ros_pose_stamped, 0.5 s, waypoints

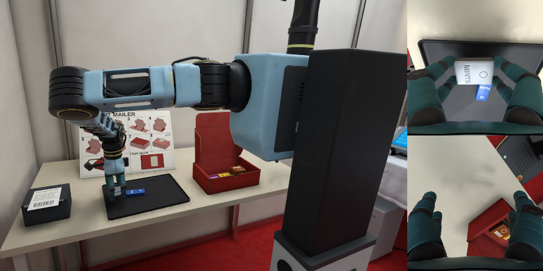R 365 -250 906, 0 0 -100, -71 71 0, 112, tips 18 -66 131, 19 66 131, -19 66 131, -19 -66 131. L 402 423 828, 0 0 -100, 100 8 0, 55, tips 19 34 130, 19 -37 131, -19 -36 131, -19 35 131. Base. Camera -403 460 1273, 87 -40 -28, -41 -91 4
right_pose: {position: {x: 0.3652, y: -0.2501, z: 0.9055}, orientation: {x: 0.383, y: -0.924, z: 0.000, w: 0.000}}
right_gripper: {position: 0.1117}
right_thumb: {thumb_x: 0.0184, thumb_y: -0.0665, thumb_z: 0.1314}
right_index: {index_x: 0.0186, index_y: 0.0662, index_z: 0.1315}
right_middle: {middle_x: -0.0186, middle_y: 0.0659, middle_z: 0.1313}
right_ring: {ring_x: -0.0186, ring_y: -0.0662, ring_z: 0.1315}
left_pose: {position: {x: 0.4023, y: 0.4227, z: 0.8279}, orientation: {x: 0.679, y: 0.734, z: 0.000, w: 0.003}}
left_gripper: {position: 0.0545}
left_thumb: {thumb_x: 0.0186, thumb_y: 0.0337, thumb_z: 0.1303}
left_index: {index_x: 0.0186, index_y: -0.0371, index_z: 0.1311}
left_middle: {middle_x: -0.0186, middle_y: -0.0363, middle_z: 0.1308}
left_ring: {ring_x: -0.0186, ring_y: 0.0346, ring_z: 0.1308}
base: {forward: 0.0000, left: 0.0000, turn_left: 0.000}

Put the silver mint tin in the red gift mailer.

right_pose: {position: {x: 0.3648, y: -0.2505, z: 0.9056}, orientation: {x: 0.382, y: -0.924, z: 0.000, w: -0.001}}
right_gripper: {position: 0.1116}
right_thumb: {thumb_x: 0.0184, thumb_y: -0.0664, thumb_z: 0.1314}
right_index: {index_x: 0.0186, index_y: 0.0661, index_z: 0.1315}
right_middle: {middle_x: -0.0186, middle_y: 0.0653, middle_z: 0.1314}
right_ring: {ring_x: -0.0186, ring_y: -0.0661, ring_z: 0.1315}
left_pose: {position: {x: 0.3845, y: 0.3166, z: 0.8797}, orientation: {x: 0.688, y: 0.725, z: 0.000, w: 0.000}}
left_gripper: {position: 0.0395}
left_thumb: {thumb_x: 0.0185, thumb_y: 0.0207, thumb_z: 0.1280}
left_index: {index_x: 0.0186, index_y: -0.0172, index_z: 0.1274}
left_middle: {middle_x: -0.0186, middle_y: -0.0154, middle_z: 0.1270}
left_ring: {ring_x: -0.0186, ring_y: 0.0146, ring_z: 0.1268}
base: {forward: -0.0001, left: 0.0000, turn_left: 0.000}
